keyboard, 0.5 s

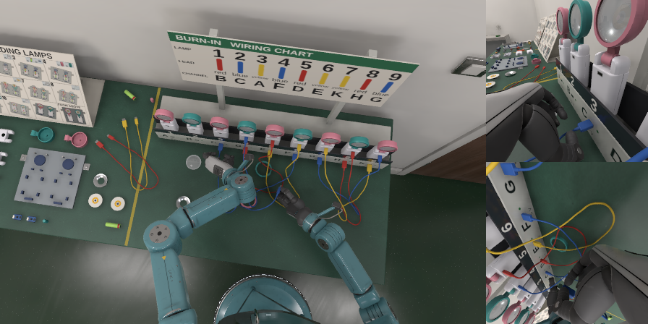R 122 1226 221, -67 -29 68, -26 95 15, 1, tips 19 35 107, 18 57 108, 7 44 67. L -70 1296 351, 11 80 60, 98 0 -18, 13, tips 17 -27 107, 17 -66 108, 6 -44 74. Base. Camera 1357, 1 97 24, 100 -1 0

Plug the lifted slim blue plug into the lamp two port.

R> d7 f1 s1 e1 l2 x1 thumb 0 1 -1 middle 0 0 1 L> d43 r33 s108 k5 e2 l24 x4 thumb -1 0 -1 index -1 2 -1 middle 0 0 -2
